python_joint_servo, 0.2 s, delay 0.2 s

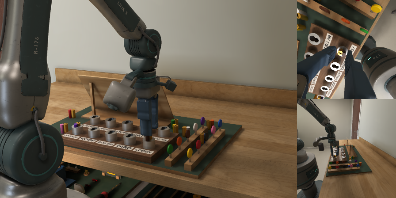R joints -9 7 128 0 45 -109, 407 60 89, -1 -1 -100, -88 -47 1, 30. Torso joints 114. Camera -228 -723 498, 61 74 -30, 76 -65 -5
arm.servo_j([-0.162, 0.129, 2.237, -0.008, 0.782, -1.897])
arm.gripper.move(0.030)
torso.move(0.114)

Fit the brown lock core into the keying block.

arm.servo_j([-0.175, 0.159, 2.188, 0.001, 0.797, -1.891])
